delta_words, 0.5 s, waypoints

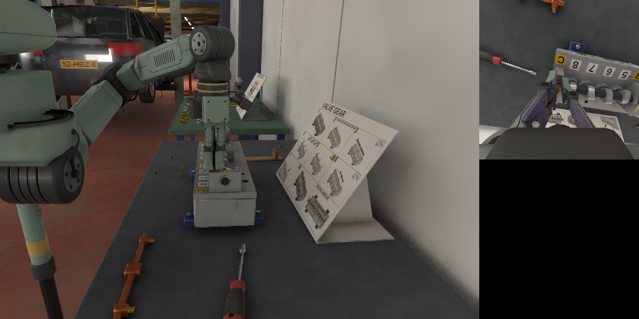R -55 236 668, 0 100 0, -28 0 96, 6. Base. Camera 418, 1 33 94, 100 -2 0

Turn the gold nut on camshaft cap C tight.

R right 1 near 1 cw 66 close 6 B500500500
